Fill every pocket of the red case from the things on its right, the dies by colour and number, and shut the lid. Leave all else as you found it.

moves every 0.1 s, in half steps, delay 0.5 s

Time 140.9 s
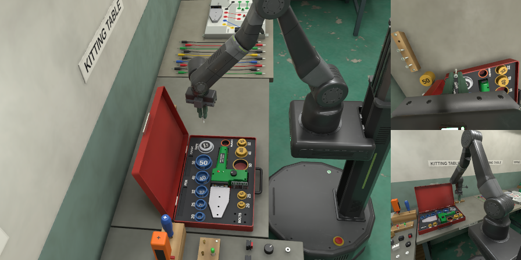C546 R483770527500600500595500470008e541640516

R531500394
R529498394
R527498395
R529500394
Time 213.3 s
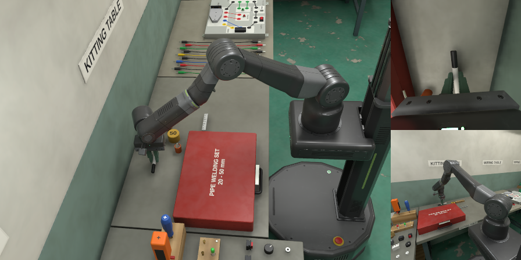C546 R431791496500600500400500504012e506677498

R589492563500504498500
R589496563500504498500
R591498565500504500500
R591500565500504500500
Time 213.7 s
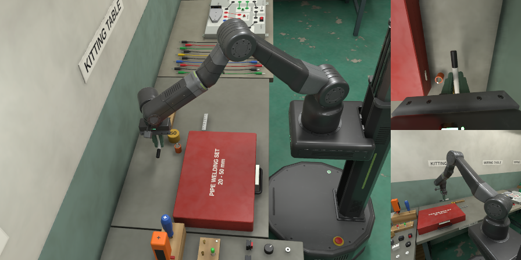C546 R440775502500600500400500505012e516662503

R591500565
R589502563500504500500
R589504563
R587518561502504498500
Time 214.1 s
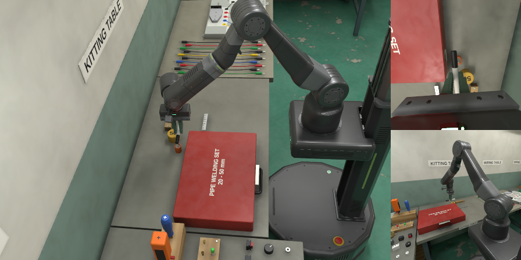C546 R459773516500600500400500508012e526651510

R578538556
R563558544502502500500
R543570530500502500500
R524568516
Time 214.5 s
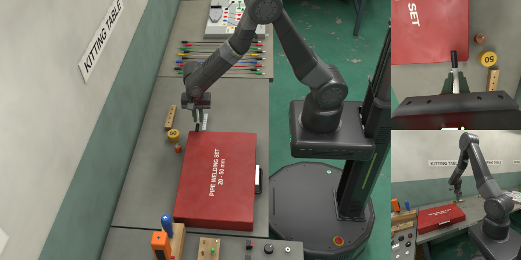C546 R479773530499600499401499511012e536643518

R511552505
R504536502
R502524500
R500514500
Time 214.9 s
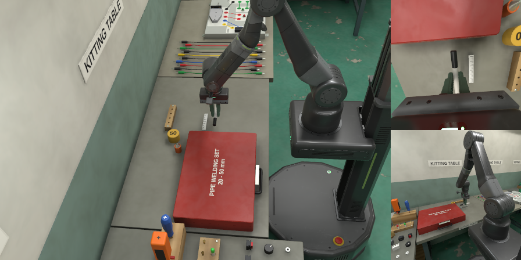C546 R495781542500600500401500513012e537642524

R502506500
hold
hold
hold
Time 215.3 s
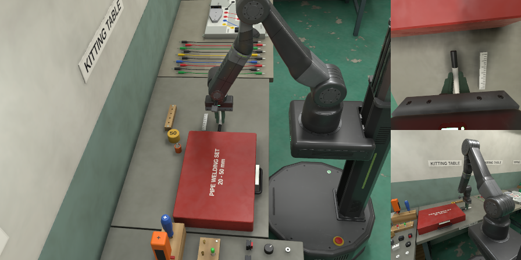C546 R498793544500600500401500513012e528649526

hold
hold
R500500498
hold
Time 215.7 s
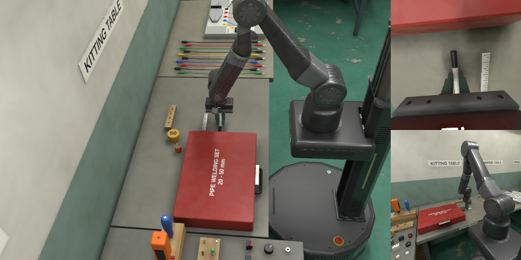C546 R498795544500600500401500513012e526650526

R502500498
hold
hold
R502500500500500500530
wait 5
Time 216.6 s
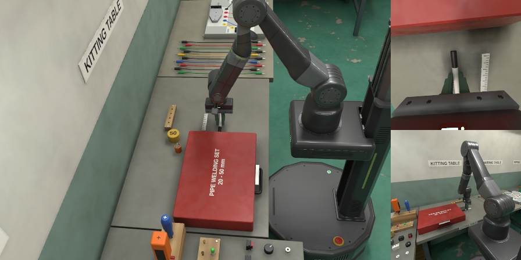C546 R498796544500600500401500513012e526650526

R502496500
R502484500
R502468500
R498444496500498500500
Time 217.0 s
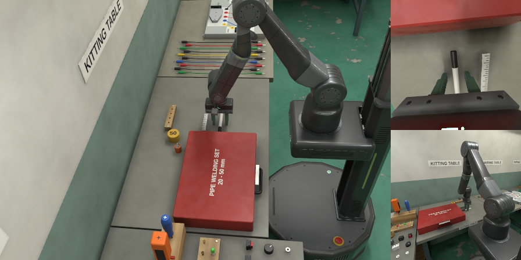C546 R498796544500600500401500513042e526651526

R487426489500492500500
R469422475500482500500
R454430463500474500500
R441450454500468500500
R434470451500464500500
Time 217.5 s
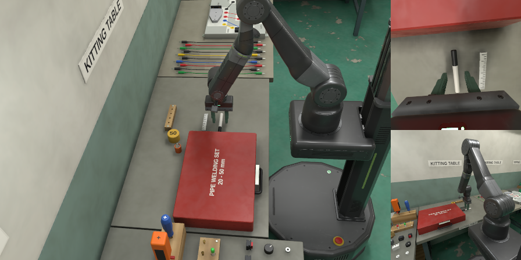C546 R498791543500600500401500513042e529648525

R432486449500464500500
R432496449498464500500
R434500449498462500500
R434500449500462502500
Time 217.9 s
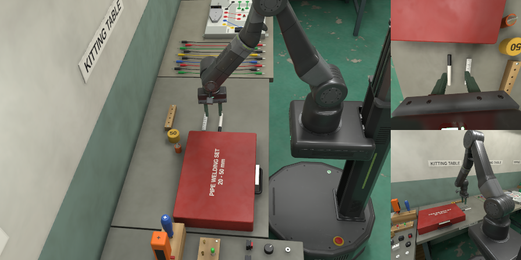C546 R490775537500600500400500498042e539640522

R434502447500462502500
R434506449500464500500
R439516454500468500500
R448522461498472500500
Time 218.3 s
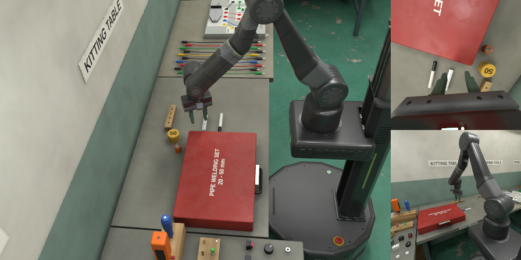C546 R475773526500600500404500471042e535643516

R467526473498480502500
R485524488500490502500
R496514496500496500500
R500506500
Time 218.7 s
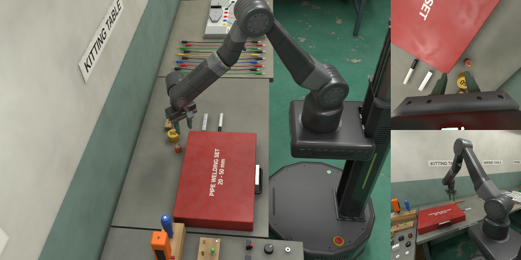C546 R460774515500600501416501445042e528650510

hold
hold
hold
hold
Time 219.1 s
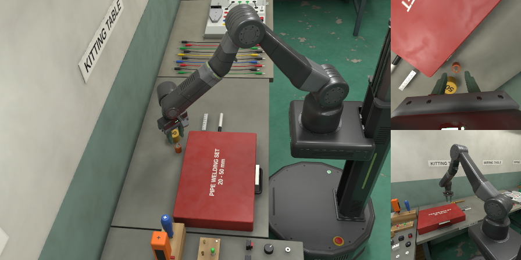C546 R454779510500600500424500435042e521656507

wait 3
R502508502
R502520502
R502534500500500502500
R502542500
R502536500
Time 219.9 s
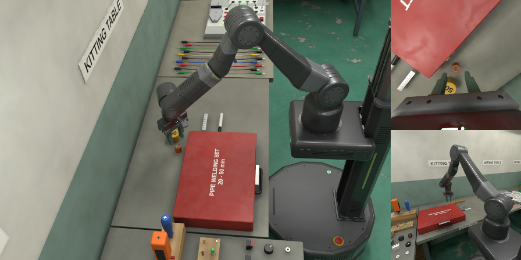C546 R454780510500600500424500435042e520657507

R502526502
hold
R502502500
R502498500
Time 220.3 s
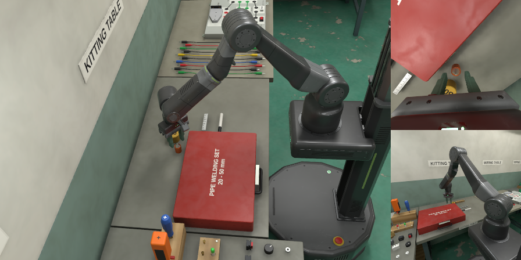C546 R454786510500600500424500435042e518659506

hold
R502498502500500500476
hold
hold
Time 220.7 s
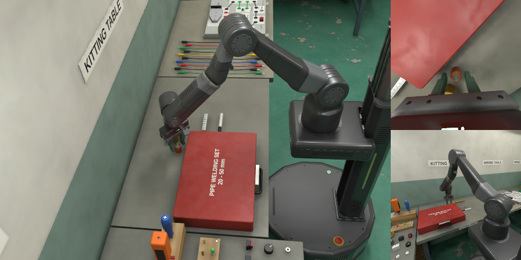C546 R454790510500600500424500435042e515662506

hold
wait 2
R502496500
R502484500500500500490
R502468502
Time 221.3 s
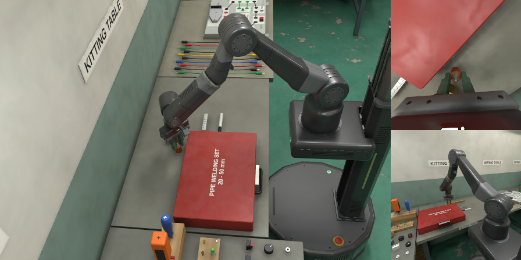C546 R454790510500600500424500435026e515662505

R505444508
R510426517
R520420540
R529428561500498500500
R537450581
R544472592
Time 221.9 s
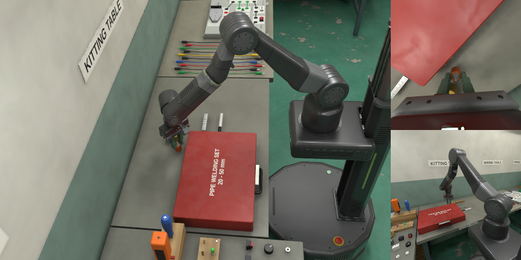C546 R454787510500600500424500435025e517660506

R548488595
R550494593
R555498579
R558498554500498500500
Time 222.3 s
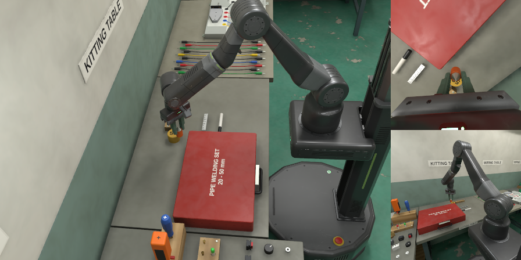C546 R458771518499600500424499435025e526650511

R560500516
R558500480
R558498443
R562498425
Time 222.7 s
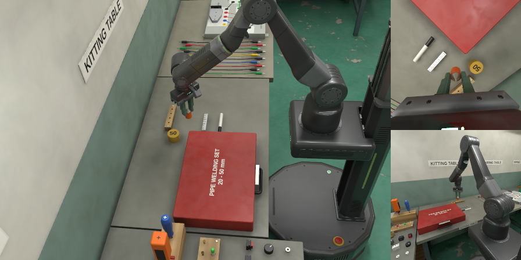C546 R467768538499600500425499434025e533645522

R573498430500498500500
R585500451
R595502482
R597508506
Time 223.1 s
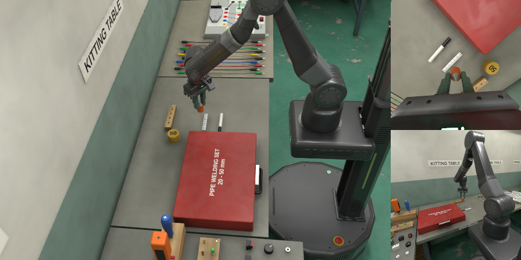C546 R480768543499600500425499434025e539641524

R586526517
R568548519
R544568513500498498500
R525576507
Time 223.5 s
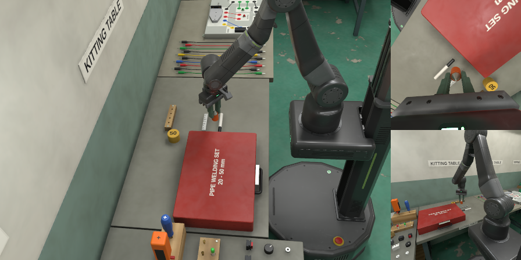C546 R495768529499600500426500433025e550635517

R511564505
R504544502
R502528500
R502518500
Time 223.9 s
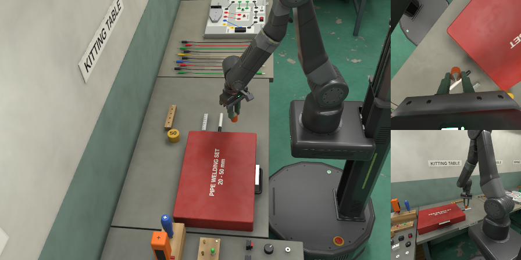C546 R514774531499600500426499433025e554633518

R502510500
hold
hold
R500500500500500500540
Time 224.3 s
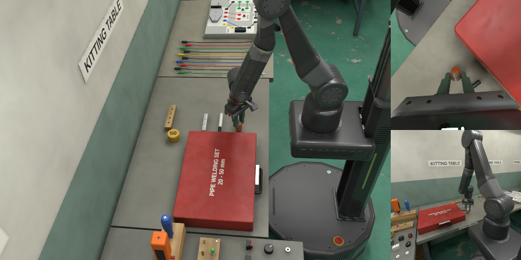C546 R517788532500600500426500432025e539641518

hold
hold
hold
hold
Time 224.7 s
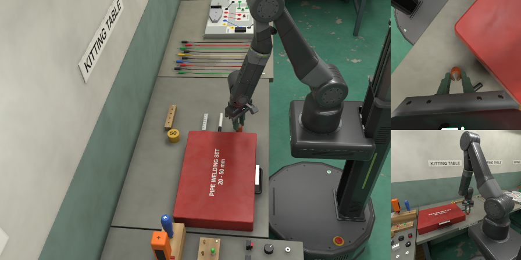C546 R517791532500600500426500432025e536643517

hold
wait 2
R502492500
R502478500
R496458500
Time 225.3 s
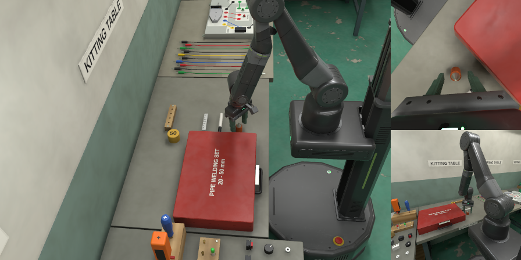C546 R517791532500600500426500432065e536643517

R486438499
R464434498
R437442495500502500500
R415460493
R401478492
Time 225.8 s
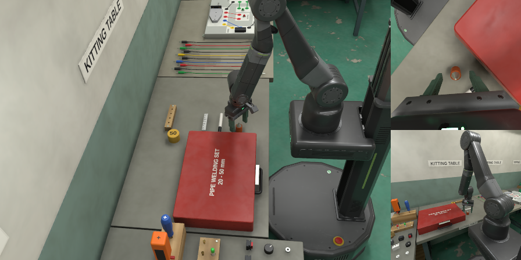C546 R517789532500600500426500432065e538641518

R395490493
R392496491500502500500
R394498491
R394500491500502502500
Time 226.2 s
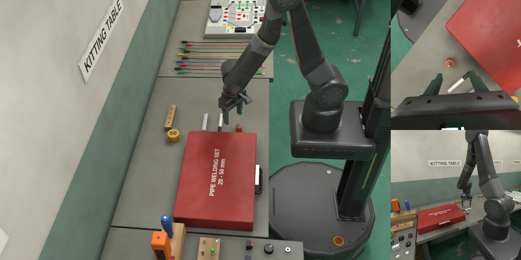C546 R509776532500600500426500433065e549635518

R395502493
R395506493
R403514492
R417528493500502502500
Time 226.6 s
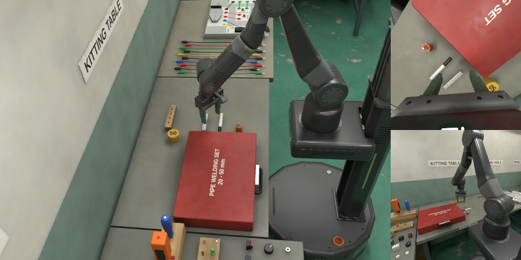C546 R486772530500600500425500434065e540640518

R441534494
R470530497
R490520499
R498512500
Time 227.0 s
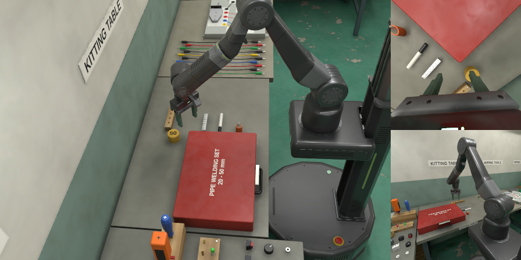C546 R463773528500600500425500434065e527649517

R500504502500500500500
hold
hold
R502498500
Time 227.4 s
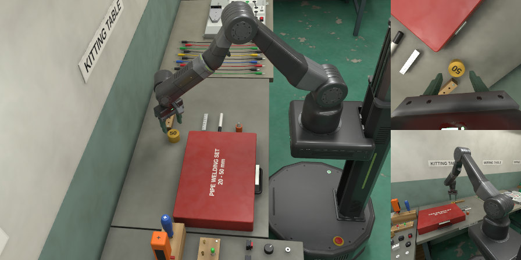C546 R449780527500600500424500435065e517659516

hold
R502502500
R502512500
R504522498
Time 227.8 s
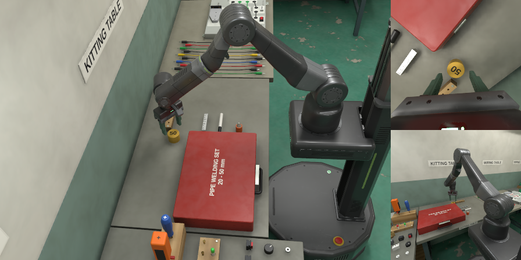C546 R448782527500600500424500435065e516660516

R504532498
R504534500
R502528500
R502516500
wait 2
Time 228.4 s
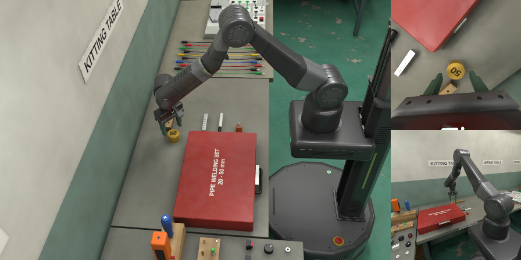C546 R449784527500600500424500435065e515661515

hold
R502498502500500500476
hold
hold
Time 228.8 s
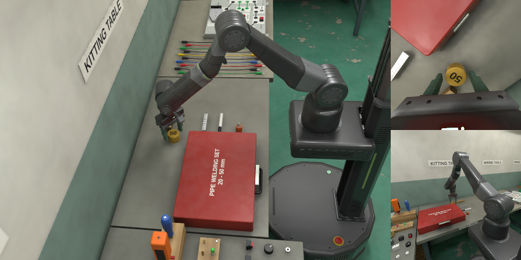C546 R449790527500600500424500435065e512665515

hold
hold
hold
R502490500
R502476500500500500490
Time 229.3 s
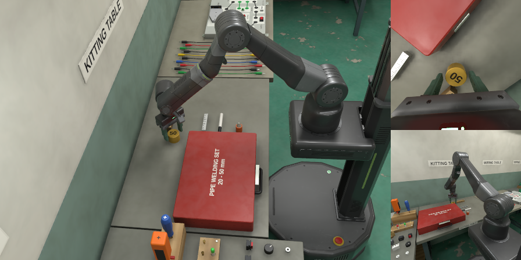C546 R449790527500600500424500435053e512665515

R506452499
R512428501
R532416501
R559422502
R583442503
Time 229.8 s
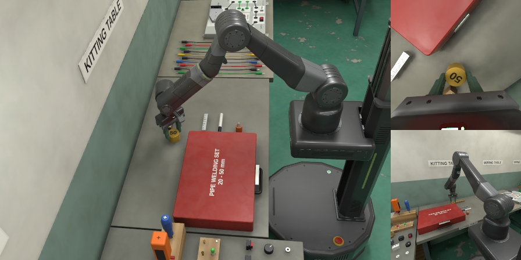C546 R449789527500600500424500435049e512664515

R599464506500498500500
R609482504
R613492504
R613498504
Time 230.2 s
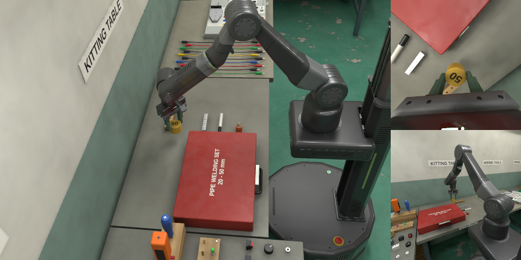C546 R454775527500600500424500435049e520656516

R613498504500498498500
R613498504
R613498504
R613500504500498500500
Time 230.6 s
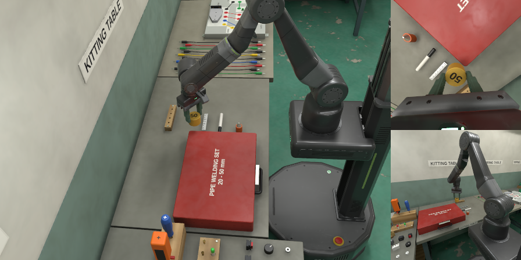C546 R475768528499600500425500434049e536643517

R613502504
R609516504
R601536503
R581556503
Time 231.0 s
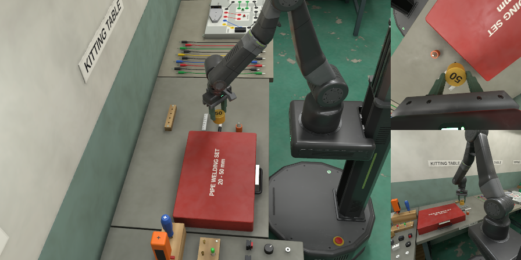C546 R500768529500600500425500434049e550635517

R555572502
R528570501
R512554501
R506536501
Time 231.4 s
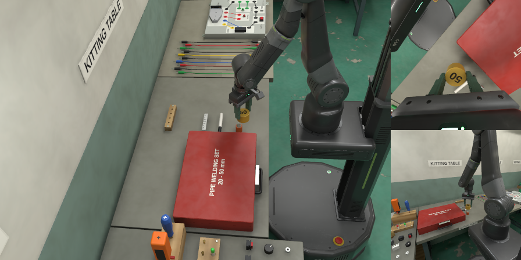C546 R524771529499600500426499433049e563630518

R502524502
R500514500
hold
R502500500
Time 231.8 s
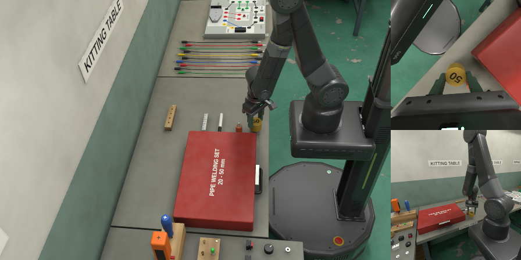C546 R534786530500600500426500433049e549635515

hold
hold
R502500500500498500510
R502500500500498500505
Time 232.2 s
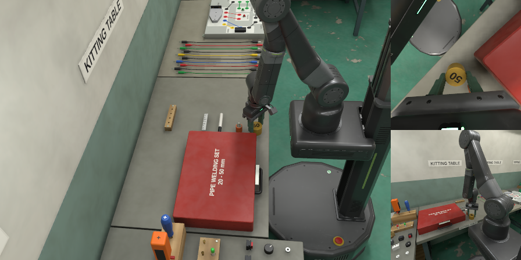C546 R534791530500600500426500433049e539641514

R500500500500500500500
hold
hold
hold
hold
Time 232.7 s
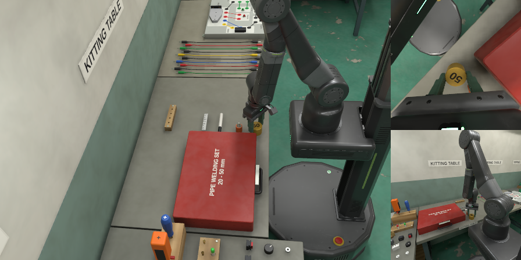C546 R534791530500600500426500433049e539641514

hold
R502492500
R502476500
R502460496500496500500
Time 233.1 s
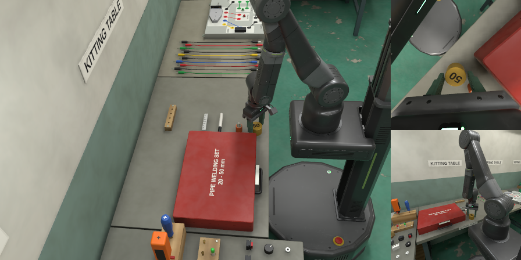C546 R534791530500600500426500433054e539641514

R499446490500486502500
R496444482502476502500
R497454474504468502500
R495468468504464502500
R495478468504462502500
